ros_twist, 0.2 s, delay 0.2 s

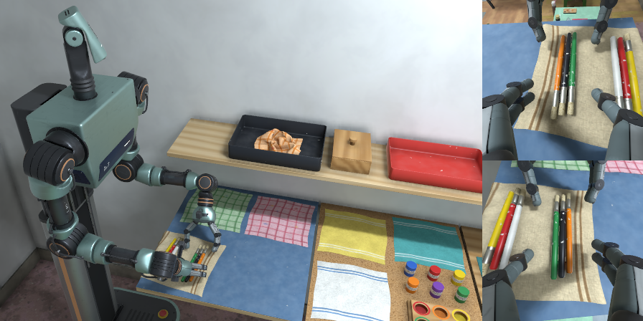R 364 -58 815, 8 64 -76, 99 0 10, 90, tips 0 -54 146, 12 52 147, -12 54 147. L 370 59 814, 8 -64 -76, -99 0 -11, 89, tips 0 54 146, 12 -52 147, -12 -52 147. Base. Camera 759 -1010 1975, -19 80 -56, 97 24 2

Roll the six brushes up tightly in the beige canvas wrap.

right_twist: {linear: {x: 0.001, y: 0.004, z: -0.011}, angular: {x: 0.00, y: 0.00, z: 0.00}}
right_gripper: {position: 0.076}
right_thumb: {thumb_x: 0.000, thumb_y: 0.012, thumb_z: 0.000}
right_index: {index_x: 0.000, index_y: -0.006, index_z: 0.000}
right_middle: {middle_x: 0.000, middle_y: -0.014, middle_z: 0.000}
left_twist: {linear: {x: 0.000, y: -0.001, z: -0.013}, angular: {x: 0.00, y: 0.00, z: 0.00}}
left_gripper: {position: 0.074}
left_thumb: {thumb_x: 0.000, thumb_y: -0.016, thumb_z: 0.000}
left_index: {index_x: 0.000, index_y: 0.014, index_z: 0.000}
left_middle: {middle_x: 0.000, middle_y: 0.014, middle_z: 0.000}
cmd_vel: {linear: {x: 0.000, y: 0.000}, angular: {z: 0.00}}
